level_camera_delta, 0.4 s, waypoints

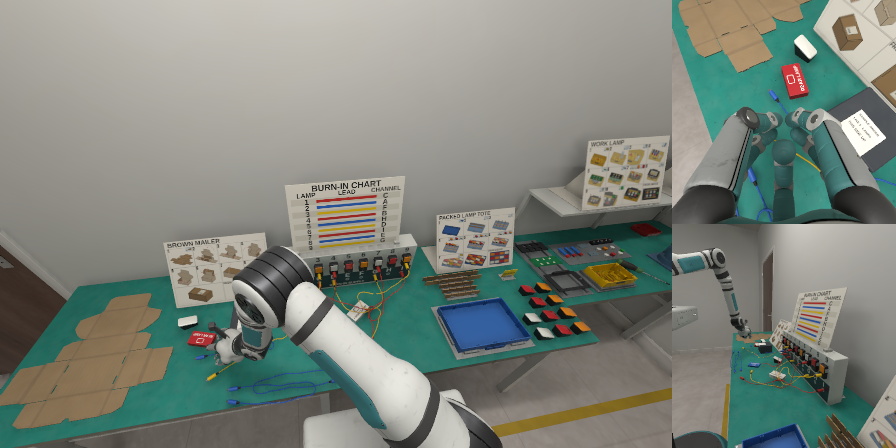R -391 874 388, -69 67 26, 72 60 35, 20, tips 0 -17 146, 16 -5 147, 10 13 146, 12 -17 93, -16 -5 147. Base. Camera 1009, 0 64 77, 100 0 0

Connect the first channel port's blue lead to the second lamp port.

R449570494500490502499t500500500i501500500m500501500r501499500l500500500 B500500500
